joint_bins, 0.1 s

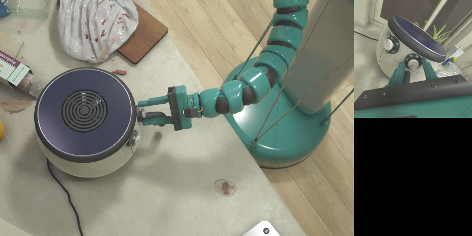R joints -16 7 -21 19 -109 -19 23, 711 6 147, 88 -44 -20, -19 -70 69, 44. Torso joints 827. Camera 943 418 1422, -22 -26 -94, -85 53 5

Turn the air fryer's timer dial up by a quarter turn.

128 128 128 128 128 128 128 42 128
